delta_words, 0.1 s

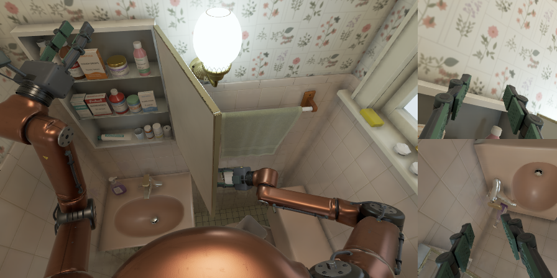R 28 887 474, -78 54 32, 8 58 -81, 46. L -340 239 544, 25 -32 91, 95 -7 -29, 54. Camera 1596, 0 78 63, 100 0 0

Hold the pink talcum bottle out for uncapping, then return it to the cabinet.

R right 17 down 34 near 21 tipnear 11 cw 4 tipright 8 L right 33 down 50 away 12 tipnear 13 ccw 2 tipleft 4
